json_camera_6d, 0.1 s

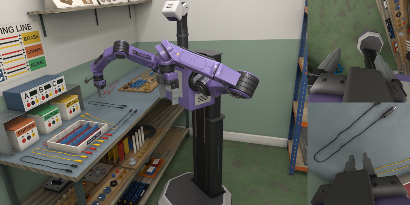R -375 -46 1861, 8 92 38, 59 26 -76, 23. L 66 -19 1142, 8 92 37, -46 -30 84, 94. Base. Camera 714, -8 -92 -37
{"right": {"position": [-0.375, -0.046, 1.861], "rotation": [0.802, -0.285, 0.525, 0.591, 0.259, -0.764], "gripper": 0.023}, "left": {"position": [0.066, -0.019, 1.142], "rotation": [-0.884, 0.239, -0.403, -0.461, -0.297, 0.836], "gripper": 0.094}, "base": [0.000, 0.000, 0.000]}

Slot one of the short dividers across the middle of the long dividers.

{"right": {"position": [-0.345, -0.069, 1.914], "rotation": [0.756, -0.303, 0.580, 0.650, 0.237, -0.722], "gripper": 0.023}, "left": {"position": [0.066, -0.020, 1.143], "rotation": [-0.884, 0.238, -0.403, -0.461, -0.296, 0.836], "gripper": 0.094}, "base": [0.000, 0.000, 0.000]}
